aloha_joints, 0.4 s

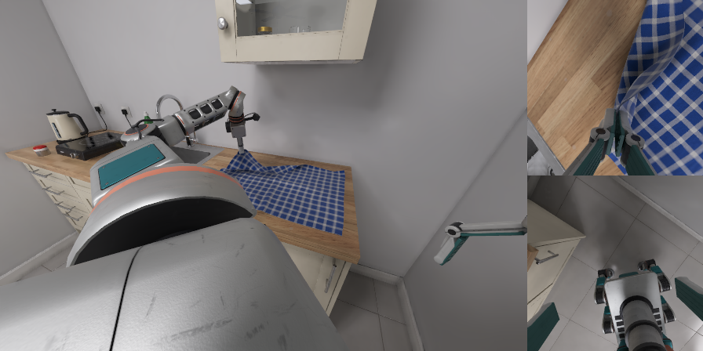R joints 118 5 -87 93 -102 115 -129, 416 44 1132, 0 0 -100, 0 -100 0, 144. L joints 87 107 -72 87 -139 107 -69, 322 872 1054, 16 35 -92, -22 -90 -38, 2. Torso joints 283. Camera 87 82 1393, 35 78 -51, 91 -41 0
[1.523, 1.862, -1.249, 1.525, -2.430, 1.863, -1.209, 0.01, 2.055, 0.091, -1.521, 1.621, -1.775, 2.001, -2.247, 1.00, 0.283]

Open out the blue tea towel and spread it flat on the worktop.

[1.498, 1.698, -1.211, 1.138, -2.432, 1.682, -1.173, 0.01, 2.056, 0.091, -1.520, 1.622, -1.774, 2.001, -2.246, 1.00, 0.283]
